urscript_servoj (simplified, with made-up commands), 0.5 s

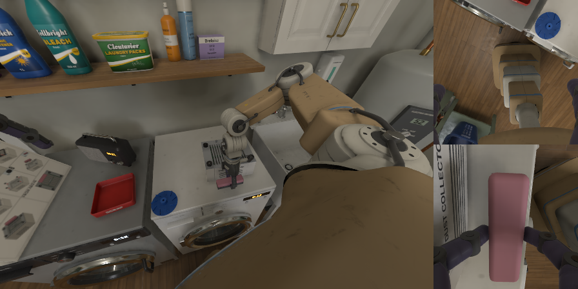R joints 94 56 -123 122 -63 -13 2, 280 -349 82, -1 0 -100, -86 51 1, 30, tips 0 -23 145, 0 23 146. L joints 156 -10 -147 73 -32 80 -87, 398 95 486, 0 0 -100, 0 -100 0, 126, tips 0 75 146, 0 -74 147. Torso joints 624. Base. Head -45 44. Camera 74 -61 647, 51 -51 -70, -71 -71 0
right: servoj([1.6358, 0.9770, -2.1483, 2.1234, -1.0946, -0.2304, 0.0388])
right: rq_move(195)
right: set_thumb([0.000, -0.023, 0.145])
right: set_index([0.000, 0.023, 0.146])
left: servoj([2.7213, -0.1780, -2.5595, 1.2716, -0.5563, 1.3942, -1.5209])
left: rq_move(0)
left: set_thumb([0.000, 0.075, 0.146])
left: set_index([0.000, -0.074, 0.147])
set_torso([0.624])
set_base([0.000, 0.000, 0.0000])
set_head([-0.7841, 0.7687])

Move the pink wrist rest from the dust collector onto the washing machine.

right: servoj([1.4622, 0.9294, -2.1646, 1.9773, -0.9457, -0.3111, -0.0750])
right: rq_move(225)
right: set_thumb([0.000, -0.002, 0.137])
right: set_index([0.000, -0.008, 0.133])
set_base([0.000, 0.000, -0.0001])
